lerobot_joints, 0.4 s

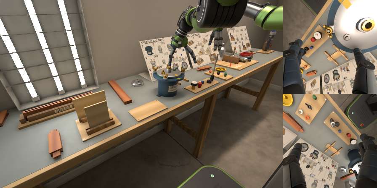R joints 11 -6 114 -20 -72 -149, 462 -336 242, 0 0 -100, -74 67 0, 126, tips 0 -80 142, 12 79 144, -12 79 144. L joints -40 20 72 -27 -87 -100, 489 -89 179, -16 -14 -98, 75 62 -21, 126, tips 0 70 147, 12 -74 147, -12 -74 146. Torso joints 835. Base. Camera -44 535 428, 73 -46 -50, -55 -83 -4
{"right_j1.pos": 11.4, "right_j2.pos": -6.3, "right_j3.pos": 113.7, "right_j4.pos": -20.0, "right_j5.pos": -72.5, "right_j6.pos": -149.4, "right_grip.pos": 100, "right_thumb_x.pos": 0.0, "right_thumb_y.pos": -79.7, "right_thumb_z.pos": 142.4, "right_index_x.pos": 11.5, "right_index_y.pos": 79.1, "right_index_z.pos": 143.6, "right_middle_x.pos": -11.5, "right_middle_y.pos": 79.4, "right_middle_z.pos": 143.8, "left_j1.pos": -39.6, "left_j2.pos": 19.8, "left_j3.pos": 72.5, "left_j4.pos": -27.4, "left_j5.pos": -86.8, "left_j6.pos": -100.4, "left_grip.pos": 100, "left_thumb_x.pos": 0.0, "left_thumb_y.pos": 70.3, "left_thumb_z.pos": 147.3, "left_index_x.pos": 11.5, "left_index_y.pos": -73.9, "left_index_z.pos": 146.7, "left_middle_x.pos": -11.5, "left_middle_y.pos": -74.0, "left_middle_z.pos": 146.5, "t1.pos": 835.0, "forward.pos": 0.0, "left.pos": 0.0, "turn_left.pos": 0.0}

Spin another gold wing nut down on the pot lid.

{"right_j1.pos": 11.5, "right_j2.pos": -6.2, "right_j3.pos": 113.6, "right_j4.pos": -20.0, "right_j5.pos": -72.4, "right_j6.pos": -149.5, "right_grip.pos": 100, "right_thumb_x.pos": 0.0, "right_thumb_y.pos": -80.2, "right_thumb_z.pos": 142.4, "right_index_x.pos": 11.5, "right_index_y.pos": 79.0, "right_index_z.pos": 143.7, "right_middle_x.pos": -11.5, "right_middle_y.pos": 79.4, "right_middle_z.pos": 143.9, "left_j1.pos": -37.4, "left_j2.pos": 23.2, "left_j3.pos": 67.3, "left_j4.pos": -27.4, "left_j5.pos": -84.5, "left_j6.pos": -101.4, "left_grip.pos": 100, "left_thumb_x.pos": 0.0, "left_thumb_y.pos": 75.5, "left_thumb_z.pos": 144.5, "left_index_x.pos": 11.5, "left_index_y.pos": -73.9, "left_index_z.pos": 146.2, "left_middle_x.pos": -11.5, "left_middle_y.pos": -73.5, "left_middle_z.pos": 147.0, "t1.pos": 835.0, "forward.pos": 0.0, "left.pos": -0.1, "turn_left.pos": 0.0}
